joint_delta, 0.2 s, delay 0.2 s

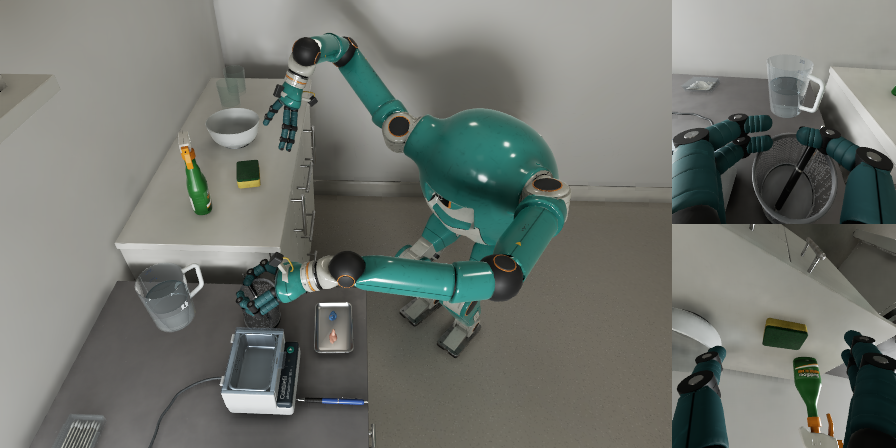R joints 94 131 -24 116 -68 87 134, 455 -422 928, 44 -12 -89, 27 96 0, 126, tips 0 -75 146, 12 74 147, -12 74 147. L joints 129 44 -74 64 -93 26 -84, 819 -68 857, 65 -67 -35, -71 -70 1, 23, tips 0 21 129, 12 -19 130, -12 -19 130. Torso joints 183. Camera 1052 478 1570, -49 -54 -68, -73 68 0

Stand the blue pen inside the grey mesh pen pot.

L507506495509486503524501t500501500i500499500m500499500
